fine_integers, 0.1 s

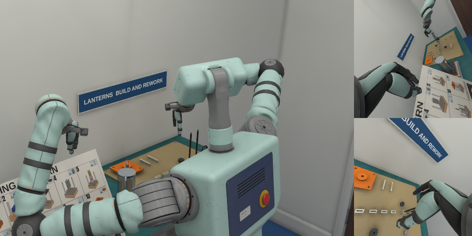R 473 -339 200, 0 1 -100, 79 -62 -1, 47, tips 13 -1 105, 12 80 105, 5 36 62. L 426 199 324, 10 -14 -99, -58 80 -17, 9, tips 13 -29 105, 18 -50 105, 4 -50 106. Base. Camera -573 1013 957, 57 -73 -39, -78 -63 5
47349,-33932,20031,-28131,-13729,-24,4684,1259,-129,10459,1240,7986,10517,545,3642,6207,42551,19897,32407,-9490,29267,-2532,853,1287,-2896,10484,1771,-5030,10546,354,-4988,10556,0,0,0

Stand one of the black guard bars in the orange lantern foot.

47864,-38990,19606,-28983,-12150,-1,4662,1263,-46,10463,1245,8006,10514,547,3649,6200,42559,19877,32405,-9491,29266,-2513,837,1290,-2899,10487,1767,-5042,10489,355,-4980,10558,6,7,-1
